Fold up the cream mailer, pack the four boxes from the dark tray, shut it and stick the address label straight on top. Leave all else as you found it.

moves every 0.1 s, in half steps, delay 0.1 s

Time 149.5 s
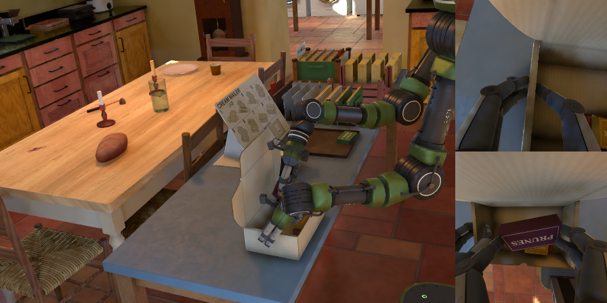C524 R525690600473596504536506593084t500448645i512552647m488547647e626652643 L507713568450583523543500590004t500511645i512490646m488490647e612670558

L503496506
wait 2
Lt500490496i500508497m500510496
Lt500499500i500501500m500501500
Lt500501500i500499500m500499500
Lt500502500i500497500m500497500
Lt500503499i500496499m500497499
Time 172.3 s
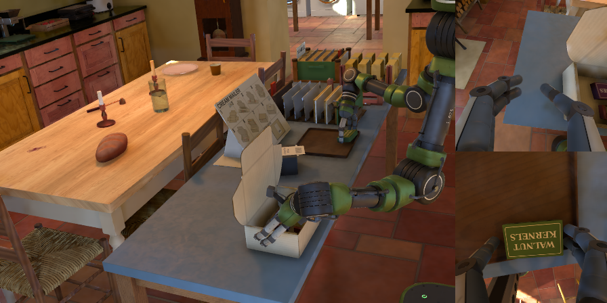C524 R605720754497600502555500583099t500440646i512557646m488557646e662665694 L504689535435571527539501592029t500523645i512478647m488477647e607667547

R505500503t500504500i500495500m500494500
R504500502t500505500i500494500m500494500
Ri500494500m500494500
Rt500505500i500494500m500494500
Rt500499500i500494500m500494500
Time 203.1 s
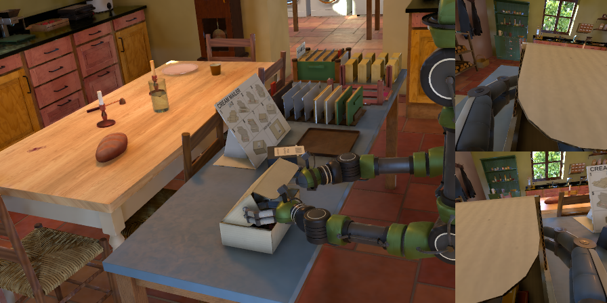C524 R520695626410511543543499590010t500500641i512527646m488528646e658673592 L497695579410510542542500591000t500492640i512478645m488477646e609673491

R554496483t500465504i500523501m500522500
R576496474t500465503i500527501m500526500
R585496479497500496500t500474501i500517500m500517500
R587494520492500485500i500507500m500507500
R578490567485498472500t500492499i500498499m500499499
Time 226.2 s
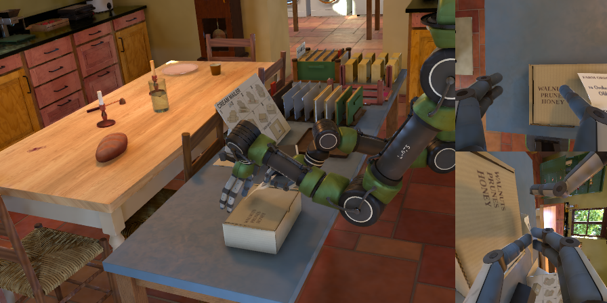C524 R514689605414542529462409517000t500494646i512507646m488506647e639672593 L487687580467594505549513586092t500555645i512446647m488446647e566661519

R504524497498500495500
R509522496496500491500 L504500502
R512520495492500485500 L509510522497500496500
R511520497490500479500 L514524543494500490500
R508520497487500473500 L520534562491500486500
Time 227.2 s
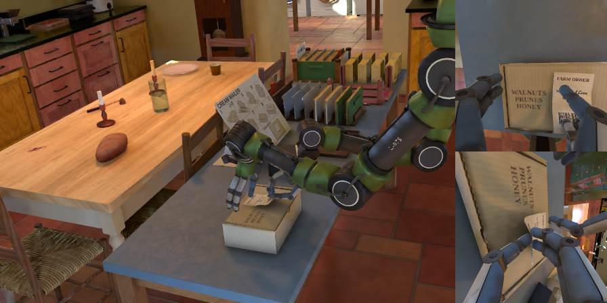C524 R516699604432570520436429530000t500494646i512507646m488506647e627669594 L492698597478598497551514585092t500555645i512446647m488446647e561655529

R503500499 L510540516
L508538511
L506526505500500500500
hold
Rt500509496i500492496 Lt500503501
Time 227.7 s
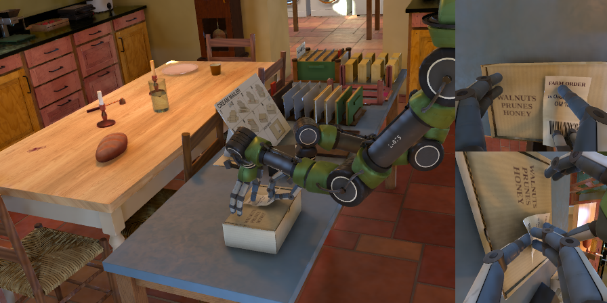C524 R516699603433571520435430530000t500494646i512507646m488507647e626669595 L493702600480598499551511585089t500552645i512446647m488446647e561654530

Rt500510495i500491496m500491496 Lt500504501
Lt500505501
Rt500507497i500493497m500493498 Lt500506501
R500502500t500502499i500498499m500498499 Lt500507501
R500504500t500499500i500501500m500501500 Lt500507500
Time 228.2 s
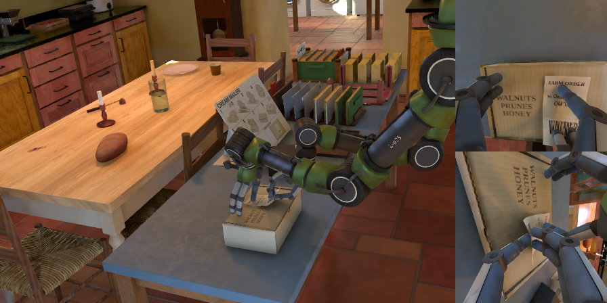C524 R516699603433571520435430530000t500494646i512507646m488507647e626669595 L493702600481598500551510585089t500552646i512446647m488446647e561654530

R502506501t500498500i500502500m500502500 Lt500508500
R503506499t500497500i500504500m500504500
R503506499t500495500i500505500m500505500
R504506500t500490500i500506501m500506500 Lt500509499
R504504500t500491500i500503501
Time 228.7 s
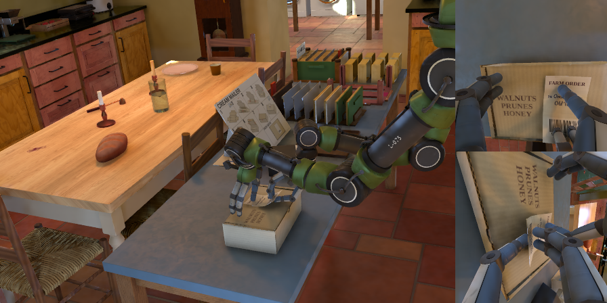C524 R517701603433571520435430530007t500488646i512512646m488512647e626669595 L493702599481598500551510585090t500553646i512446647m488446647e561654530

R505502498t500492499i500502500 Lt500509499
R508500497 Lt500509499
R511498497 Lt500510499
R513498496t500498500
Rt500499500
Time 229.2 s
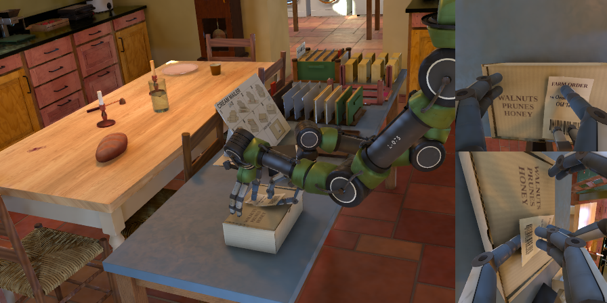C524 R517701603432571520435430530016t500482645i512514646m488515647e627670595 L493703600481598500552510585096t500559645i512446647m488446647e561654530

R511498497 Lt500504500
R511498497t500500501 Lt500503500
R512498495t500501500
R512498495t500501500 Lt500501501
R514498494 Lt500500501
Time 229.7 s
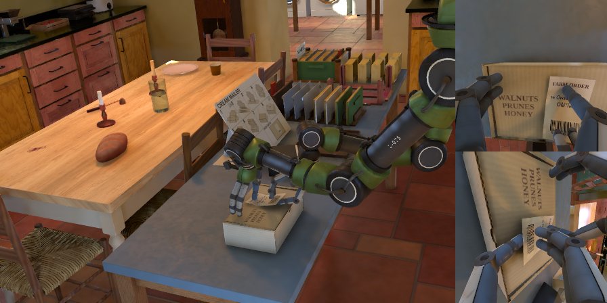C524 R518701603432571520435430530014t500484645i512514646m488515647e628670594 L493703600481598500552510585097t500559645i512446647m488446647e561654530

R516496495 Lt500499501
R517494493t500501500 Lt500499501
R517494493t500501500 Lt500498501
R526494489 Lt500498501
R539494486 Lt500497501
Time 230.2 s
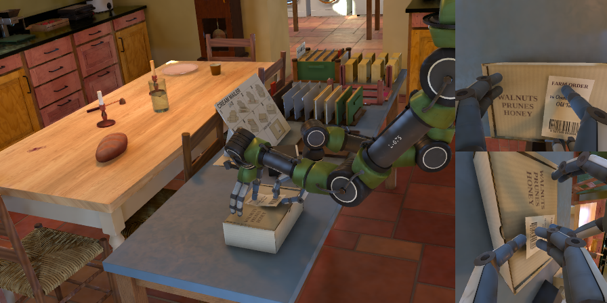C524 R522700601433571520435430530013t500484645i512514646m488515647e632671594 L493702600481598500552510585096t500558645i512446647m488446647e561654530

R552490486 Lt500497501
R564486493501500503500 Lt500496501
R580480514506500510500
R593474539510498519500 Lt500495501
R598468559513498527500
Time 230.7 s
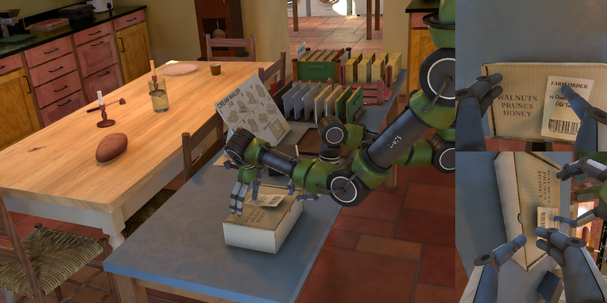C524 R537697601429567521439426528013t500484645i512514646m488515647e648673594 L493703600481598501552509585095t500558645i512446647m488446647e561654530

R598466568513498531500
R585468562512498529500 Lt500495502
R568474551510500523500 Lt500495502
R541482530508500515500 Lt500495502
R519492515 Lt500494501
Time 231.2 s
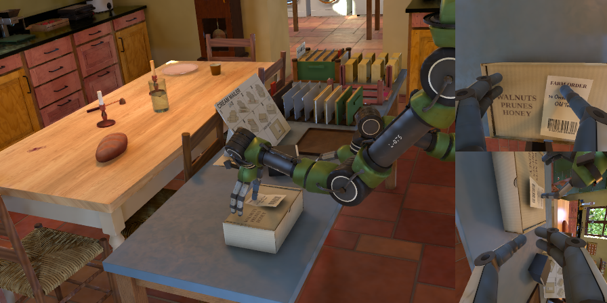C524 R554690614417550525454414521013t500484645i512514646m488515647e673670590 L493702600481598500551510585094t500557646i512446647m488446647e561654530

hold
hold
hold
hold
Lt500494502
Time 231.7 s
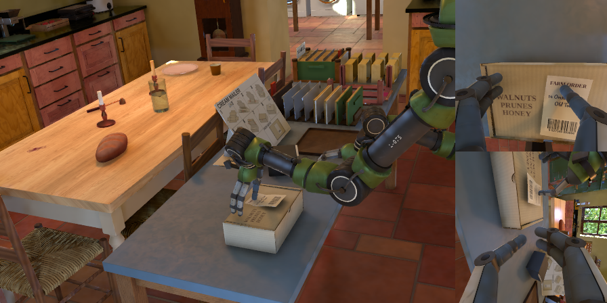C524 R555690614417549525455413520013t500484645i512514646m488515647e675670590 L493702600481598500552510585093t500556645i512446647m488446647e561654530

R496502498
Lt500493502
R496502498 Lt500493501
hold
hold
R476504481494498495500t500497500i500503500m500503499 L499516493t500493501
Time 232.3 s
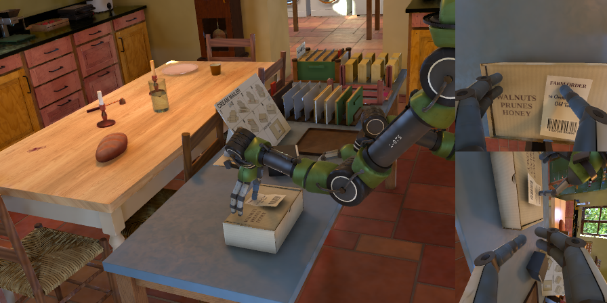C524 R554690614417549525455413520013t500484645i512514646m488515647e674670590 L493702600481598501552510585093t500556645i512446647m488446647e561654530

R450508461488498489500 L498514495
R422512442481496485500t500498500m500502500 L500512496t500493501
R410516431475494483500 L500510496t500493501
R406516425473494482500 L500508496
R406516425474494480500 L500506496
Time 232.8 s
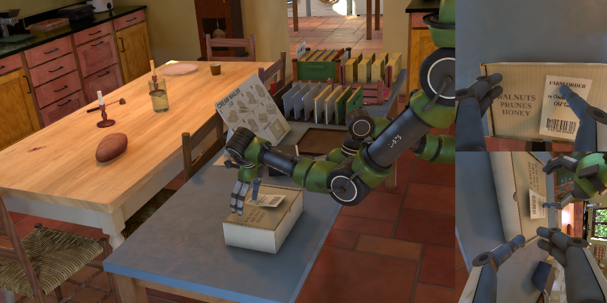C524 R541693604421559517447420529018t500482645i512517646m488517647e655673594 L493702601481598500551510585092t500555645i512446647m488446647e561654531

R408518434477494479500 L500504496
R410520447478496477500 L500502496
R414522462481498476500
R420524477482498477500 Lt500495501
R431522494487498482500 Lt500496501
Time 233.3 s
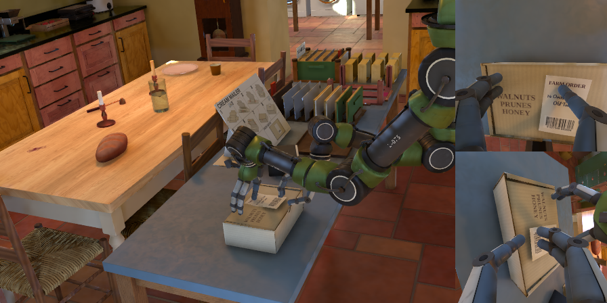C524 R521698592432573504434436540018t500482645i512517646m488517647e628670594 L493702601480598498551512585090t500553646i512446647m488446647e561654531

R445518506492500489500 Lt500497501
R462512517
R479508519
R493504519 Lt500498500
R502502514
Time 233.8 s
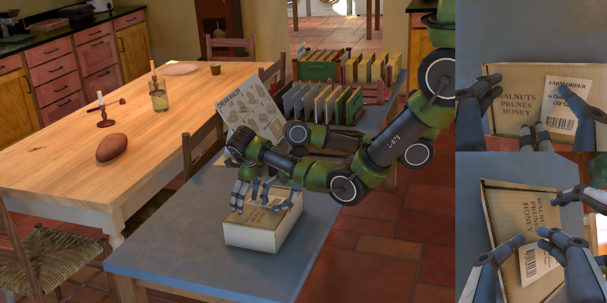C524 R512701594437577501430442542018t500482645i512517646m488517647e619667596 L493702601480598498551512585090t500553646i512446647m488446647e561654531

R504500513500500500500
R506498510 Lt500499500
R505498507
Lt500499500
Lt500499500
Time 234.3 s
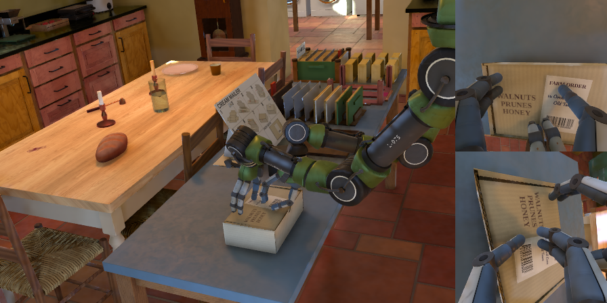C524 R512701596437577500430442542018t500482645i512517646m488517647e619667596 L493702601480598498551512585091t500554646i512446647m488446647e561654531

Lt500500501
Lt500500501
hold
Lt500501500
hold
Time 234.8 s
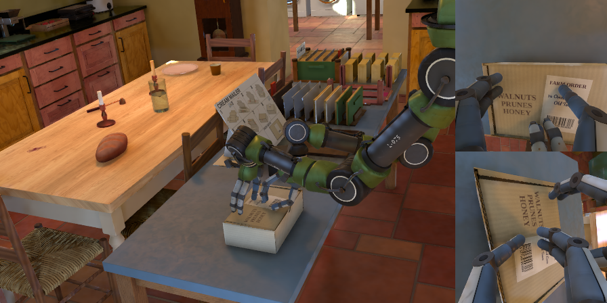C524 R512701596437577500430442542018t500482645i512517646m488517647e619667596 L493702601480598498551512585091t500554646i512446647m488446647e561654531

R503498499
hold
hold
Lt500501499
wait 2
R507498508 Lt500501500
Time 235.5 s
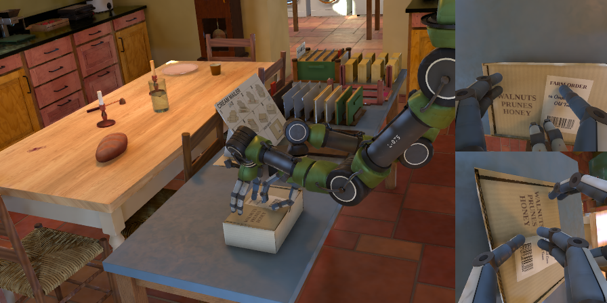C524 R513701596437577500430442542018t500482645i512517646m488517647e620667596 L493702600480598498551512585092t500555645i512446647m488446647e561654531

R511500517 L501506498
R513506518
R508512511 L501508498
R503514504 Lt500502501
R501512503
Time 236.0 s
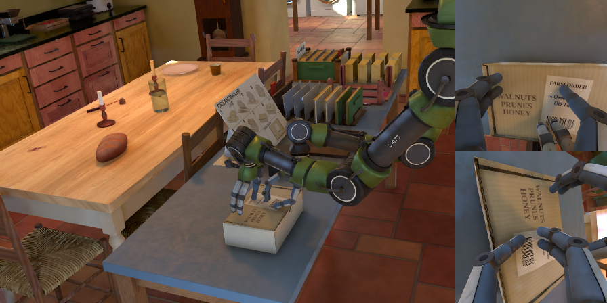C524 R514702599437577500430442542017t500483645i512517646m488517647e621668597 L493702601480598498551512585091t500554645i512446647m488446647e561654531

L500510496
R499508502t500497502 L497510494
Rt500496502 L496510491
Rt500495502 L494510490
Rt500493503 L495510488
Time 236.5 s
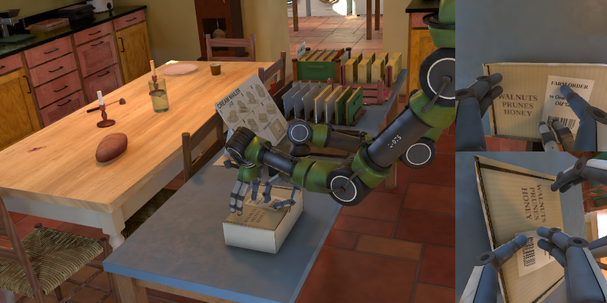C524 R514703599436577500430442542015t500485644i512517646m488517647e621668597 L493702600480598499551511585095t500558645i512446647m488446647e561654531

L495510488
Rt500492503 L496508491t500497501
Rt500492503 Lt500495501
Rt500491503 Lt500493501
Rt500491503 L498508495t500492501
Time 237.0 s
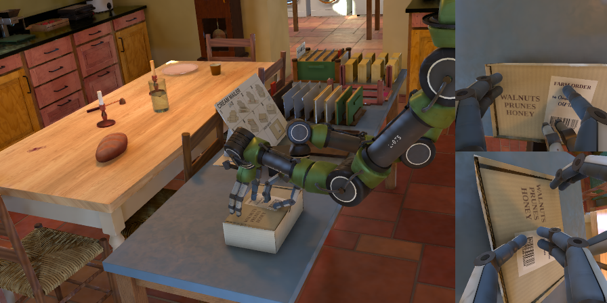C524 R514703599436577500430442543016t500484645i512517646m488517647e621668597 L492702599480598499551511585098t500561645i512446647m488446647e560654530

Rt500490503 Lt500491501
Lt500491501
Rt500489503 L496508491t500491501
L494510490t500491501
L493510487
Rt500489503 L493510487t500491502
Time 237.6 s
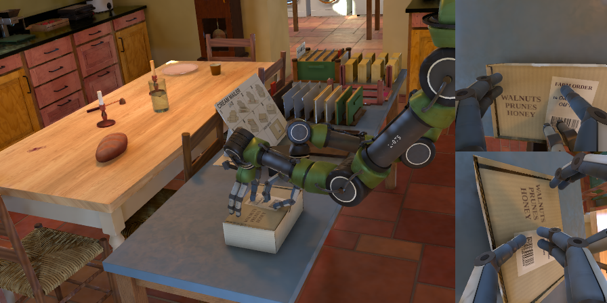C524 R514702599436577500430442543016t500484645i512517646m488517647e621668597 L492702598480598499551511585094t500557645i512446647m488446647e560654530

Rt500488503 L493510487
L493510487t500491502
L493510487t500490502
Rt500488502 Lt500489502
Lt500487502
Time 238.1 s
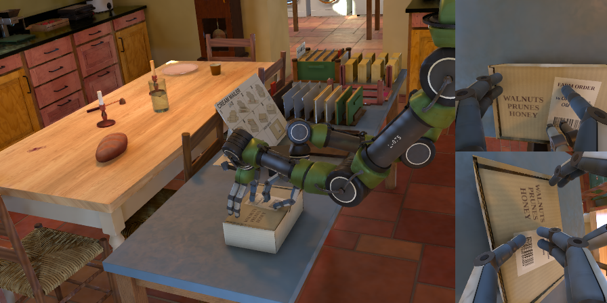C524 R514702599436577500430442543017t500483645i512517646m488517647e621668597 L491702598480598499551511585096t500559645i512446647m488446647e560654529

Rt500487503
Lt500485502
R503508499 L497508494t500484501
R503498499 L501500498
R504490505 L506490505t500483501
R520486535 L510488521
R538488569 L511488535t500496501
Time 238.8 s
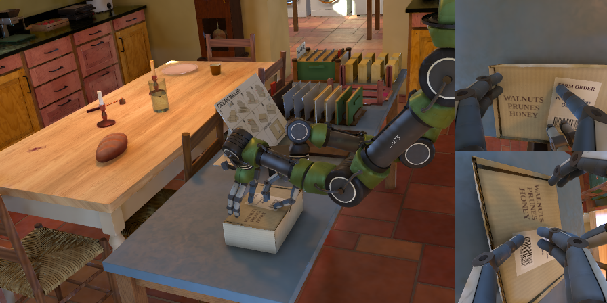C524 R514701599436577500430442542022t500478647i512517646m488517647e621668597 L491702598480598498551512585082t500545646i512446647m488446647e560654530

R552496596t500495501 L516492540t500508500
R551506598t500499500 L519500532t500512499
R536516570t500502500 L515514519
R518524539t500503499 L507522508t500506499
R507522513t500503499 L501524498
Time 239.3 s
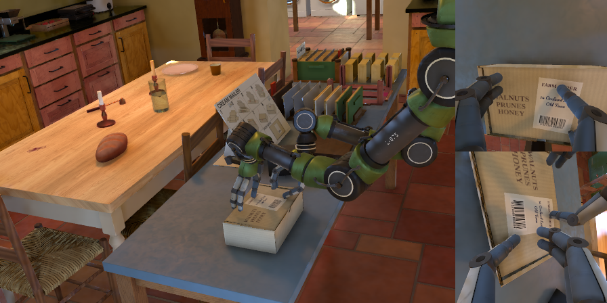C524 R523701617436577500430442543024t500476647i512517646m488517647e627669601 L494702605479598497551514585090t500553646i512446647m488446647e561652534

Rt500501500 L498524495
L496524491t500504500
L494522490
L491522486t500503501
L489520486
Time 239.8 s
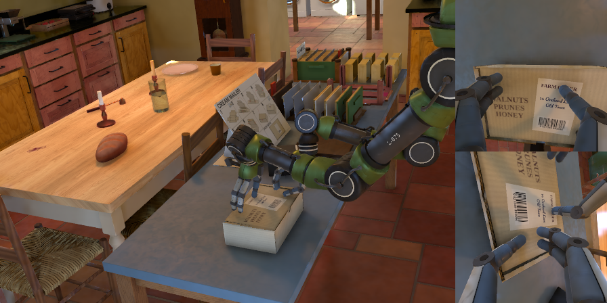C524 R523703617436577500430442542016t500484645i512517646m488517647e627669601 L493702604480598500551510585093t500556645i512446647m488446647e560652533

Rt500495502 L489520486
Rt500494502 L488520485
L488520485t500496502
Rt500493502 L489520486t500493502
L490518488t500489503
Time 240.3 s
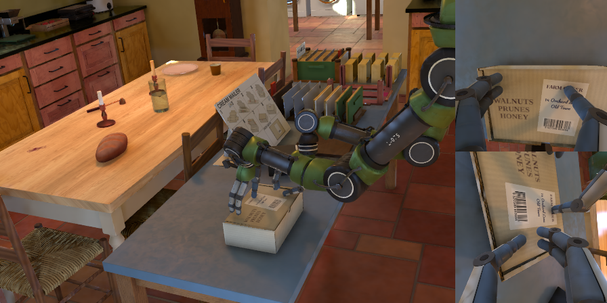C524 R523703617436577500430442543016t500484645i512517646m488517647e627669601 L492703602481598501552509585102t500565644i512446647m488446647e559652532

Lt500486503
Rt500493503 Lt500484503
Rt500492503 Lt500481503
Lt500480503
Lt500479503
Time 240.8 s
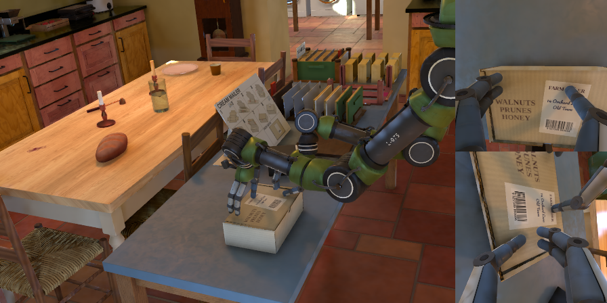C524 R523702617436577500430442543017t500483645i512517646m488517647e627669601 L491703602481598501552509585100t500563644i512446647m488446647e559652532

Rt500492502 L495520488t500480502
Rt500491502 L490522484t500480502
L488522480
L487522477t500483501
L487522477t500484501
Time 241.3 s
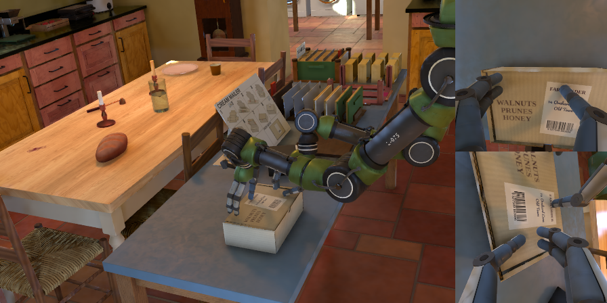C524 R523702617436577500430442543018t500482645i512517646m488517647e627669601 L490702601481598501551509585092t500555645i512446647m488446647e558652531

L489522478
Rt500491503 L490522479
Lt500486502
hold
hold
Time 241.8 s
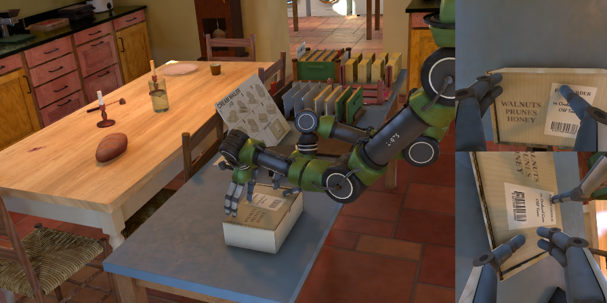C524 R523702617436577500430442543018t500482645i512517646m488517647e627669601 L489703600481598501552509585094t500557645i512446647m488446647e558652531

Rt500490503 Lt500482502
R499508502t500486502i500504500m500504500 L497520489
R499490502502500501500t500476501i500512500m500513500 L498506495t500481502
R504472500504502502500t500464499i500520500m500520500 L503490499
R530466499508502506500t500454496i500525500m500525500 L503488499t500481501
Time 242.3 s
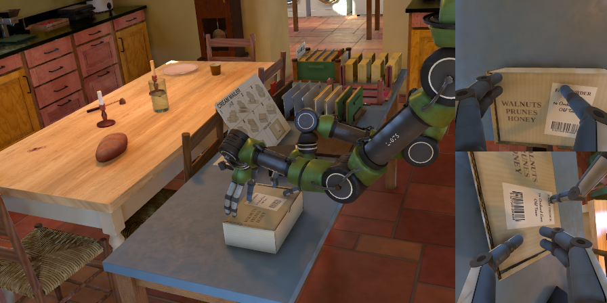C524 R523700618436576501431441542042t500469646i512528647m488528647e626669601 L489702600481598500551510585085t500548647i512446647m488446647e558652531

R562470498516504513500t500459494i500520500m500520500 Lt500491500
R597476500524504519500t500469494 Lt500503500
R618480502530506525500t500479495 Lt500513499
R626480504533506528500t500487497 Lt500514499
R625480506535508529500t500494499 Lt500511499
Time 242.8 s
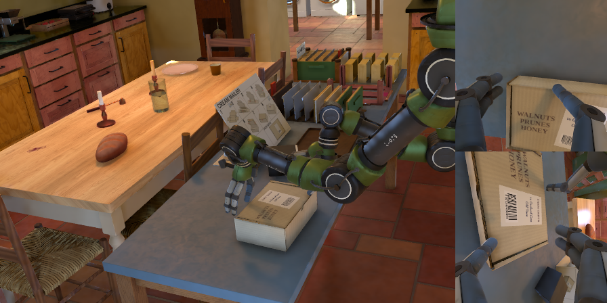C524 R541693619426565515442426534096t500434642i512547647m488547647e650673594 L489701599479598497551513585087t500550646i512446647m488446647e559652532

R613480504531506527500t500499500
R596482502527506523500t500504501
R563486501519504516500t500507502
R531492500t500514503
Rt500514503
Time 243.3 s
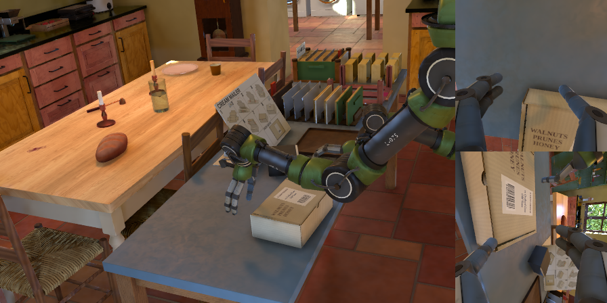C524 R559690620418550528455414522090t500440644i512547647m488548647e677669587 L489701600479598497551514585092t500555646i512446647m488446647e558652532

Rt500511502
hold
L501498498
hold
R504500497
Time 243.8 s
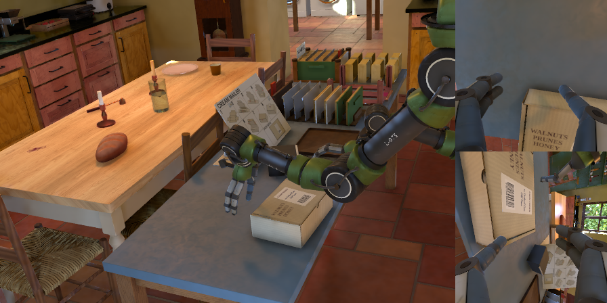C524 R559690620418550528455413522079t500451646i512547647m488548647e677669587 L489701600479598497551514585092t500555646i512446647m488446647e558652532

L503498499
R502500496 L503498499
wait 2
L501498498
hold
L508496506500506500500t500492500i500508500m500508500
L521492520500520500500t500489500i500511500m500512500
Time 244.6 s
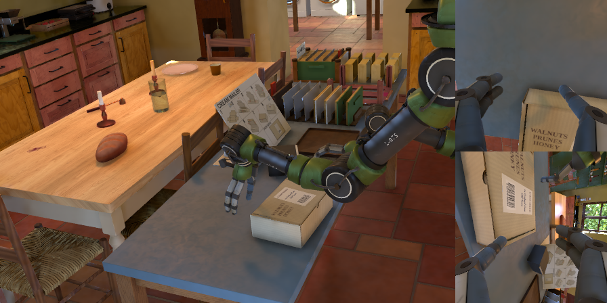C524 R559690620418550528455413522079t500451646i512547647m488548647e678669587 L489701600479598497551514585089t500554646i512448647m488447647e558652532

L536486521500524500500t500489500i500511500m500512500
L548482507t500489500i500511500m500512500
L554488487497508501500t500489500i500512500m500512500
L559504477t500488500i500512500m500512500
L551520479497500501500t500488500i500512500m500512500
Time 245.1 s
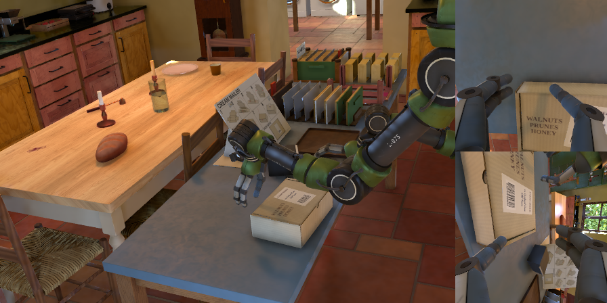C524 R559690620418550528455413522079t500451646i512547647m488548647e678669587 L499699601478598498560515578053t500535646i512466647m488466647e564655531

L533532488t500496499i500503499m500503499
L516530499497498501500t500487497i500510498m500510498
L509520505t500497500i500502500m500502500
L509500505496500503500t500488497i500510498m500509498
L510482498t500480493i500516496m500516496
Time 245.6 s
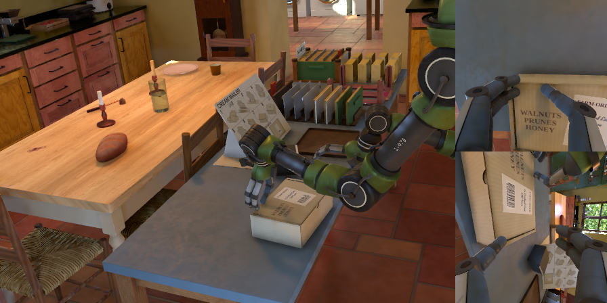C524 R559690620418550528455413522079t500451646i512547647m488548647e678669587 L504703600478597497560516579030t500523644i512475646m488476646e567658529

L521470495496500503500t500480492i500517495m500516495
L536466487t500510503i500495502m500494502
L548482482498500504500m500488504
L549502480
L541522485497498501500t500506502
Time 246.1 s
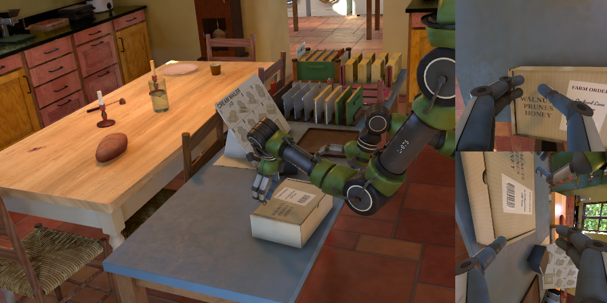C524 R559690620418550528455413522079t500451646i512547647m488548647e678669587 L511699598476597495559519578030t500524644i512478646m488477646e573661527

L526534493497498501500t500502501
L513530500
L507520504497500501500i500499500
L506500505496500503500
L506482505
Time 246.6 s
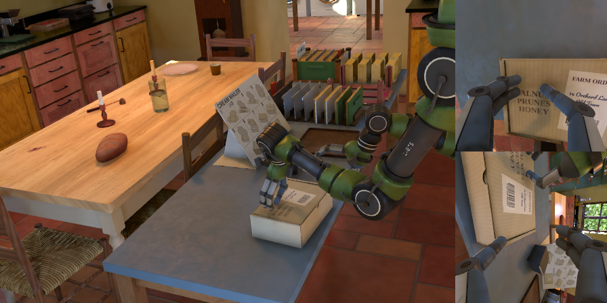C524 R559690620418550528455413522079t500451646i512547647m488548647e677669587 L514703598475597494559520578030t500522644i512476646m488476646e575662526

L507472508501496494500t500504501
L510478516509490482500
L510492523516484470500t500501500
L513502527518482464500
L509502522516484470500
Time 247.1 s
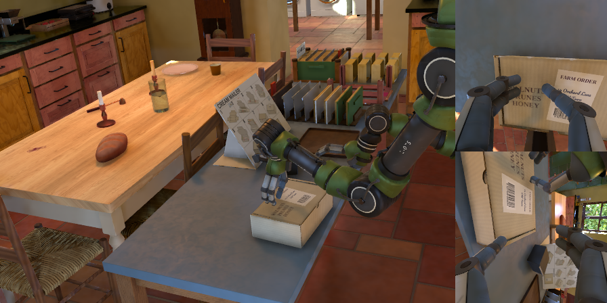C524 R559690620418550528455413522079t500451646i512547647m488548647e678669587 L516700602489599498554507584034t500526645i512476646m488476646e572661528

L507502513510490480500
L503498506506496492500
hold
L501498498
hold
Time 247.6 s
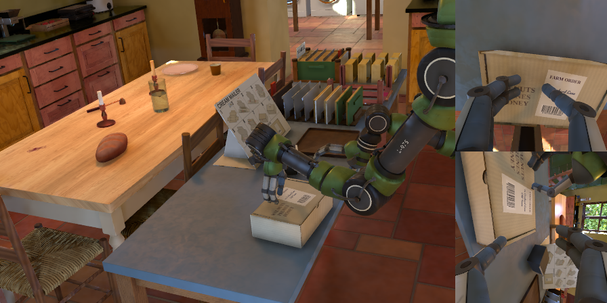C524 R559690620418550528455413522079t500451646i512547647m488548647e678669587 L517700604498600503551499586034t500526645i512476646m488476646e570660528

hold
hold
R500498500 L501500498
hold
L501500498
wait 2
L501518498
L501532498
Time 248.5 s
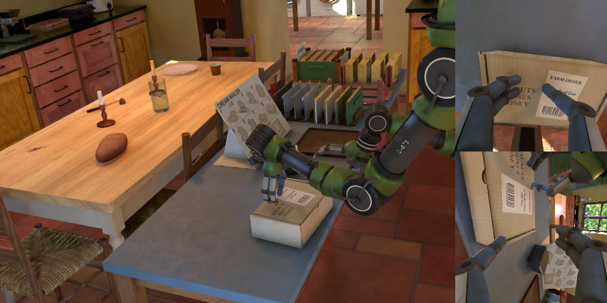C524 R559690620418550528455413522079t500451646i512547647m488548647e677669587 L517701604498600503551499586034t500526645i512476646m488476646e570660527

L501532498
L501514498
L497494501t500499500
L487478507
L468478519
